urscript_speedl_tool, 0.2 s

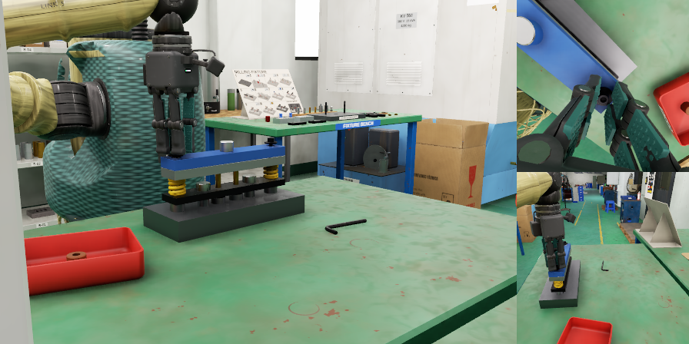R -138 122 872, 0 100 0, -40 0 -92, 17. Base. Camera 1125, 0 19 98, 100 0 0

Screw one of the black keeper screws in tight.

speedl(in_tool([-0.002, 0.000, 0.002, 0.00, 0.00, -0.72]), a=5)
rq_move(216)
set_base([0.000, 0.000, 0.00])
